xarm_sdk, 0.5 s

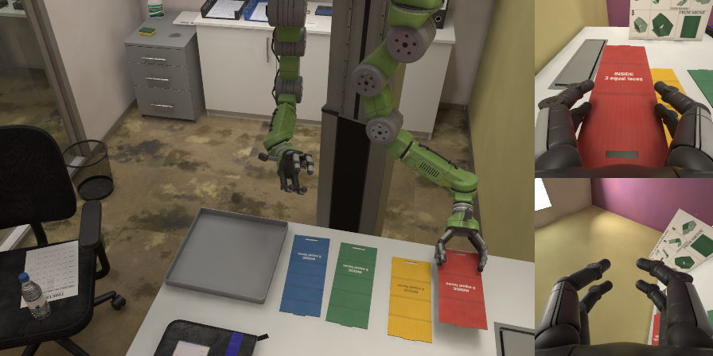R 471 88 379, 66 71 25, 43 -8 -90, 35, tips 18 -26 147, 18 26 146, -18 26 147, -18 -26 146. L 271 516 108, 85 33 -41, 35 -94 -3, 84, tips 18 50 147, 18 -50 147, -18 -57 146, -18 56 146. Base. Camera 1363 602 1250, -63 -44 -64, -55 83 -2
right.set_servo_cartesian([471.3, 88.1, 379.0, -74.8, -20.9, -48.2])
right.set_gripper_position(239)
right.move_thumb(18.4, -25.8, 146.7)
right.move_index(18.4, 25.6, 146.5)
right.move_middle(-18.4, 25.8, 146.9)
right.move_ring(-18.4, -25.9, 146.3)
left.set_servo_cartesian([271.4, 516.0, 108.1, -176.5, -65.8, 17.2])
left.set_gripper_position(564)
left.move_thumb(18.4, 50.0, 146.6)
left.move_index(18.4, -49.6, 146.8)
left.move_middle(-18.4, -57.2, 145.5)
left.move_ring(-18.4, 56.3, 145.6)
base.move(0.0, 0.0, 0.0)

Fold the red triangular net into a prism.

right.set_servo_cartesian([471.0, 88.0, 379.2, -74.7, -20.9, -48.2])
right.set_gripper_position(243)
right.move_thumb(18.4, -26.0, 146.9)
right.move_index(18.4, 26.2, 147.1)
right.move_middle(-18.4, 26.2, 147.1)
right.move_ring(-18.4, -26.1, 146.7)
left.set_servo_cartesian([307.8, 453.6, 185.4, -157.0, -73.2, -17.0])
left.set_gripper_position(566)
left.move_thumb(18.4, 50.3, 147.1)
left.move_index(18.4, -49.9, 146.8)
left.move_middle(-18.4, -30.9, 145.7)
left.move_ring(-18.4, 30.4, 146.0)
base.move(0.1, 0.0, 0.0)
